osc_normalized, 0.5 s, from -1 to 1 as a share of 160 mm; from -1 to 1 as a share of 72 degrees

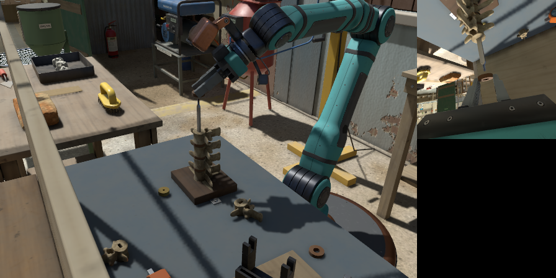R 475 46 281, 75 -19 -63, 25 97 0, 29. Camera 794 828 579, -36 -81 -46, -91 40 0

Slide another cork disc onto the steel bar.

[0.004, 0.003, -0.089, -0.006, 0.003, 0.000, 0.56]
